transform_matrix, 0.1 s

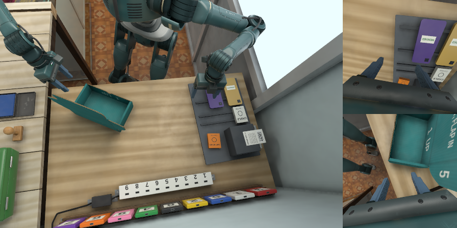R 456 -93 109, 1 35 -94, 89 43 17, 60. L 246 444 108, 16 4 -99, -45 89 -4, 86. Base. Camera 634 396 836, -32 -6 -95, -42 90 9
right matrix: -0.463 0.886 0.006 0.456 0.831 0.432 0.352 -0.093 0.309 0.168 -0.936 0.109; gripper: 0.060
left matrix: -0.878 -0.452 0.158 0.246 -0.452 0.891 0.041 0.444 -0.159 -0.036 -0.987 0.108; gripper: 0.086
base: 0.000 0.000 0.000

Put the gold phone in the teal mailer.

right matrix: -0.324 0.946 -0.020 0.456 0.867 0.305 0.395 -0.096 0.380 0.111 -0.918 0.107
left matrix: -0.864 -0.492 0.108 0.205 -0.492 0.870 0.029 0.479 -0.108 -0.028 -0.994 0.105
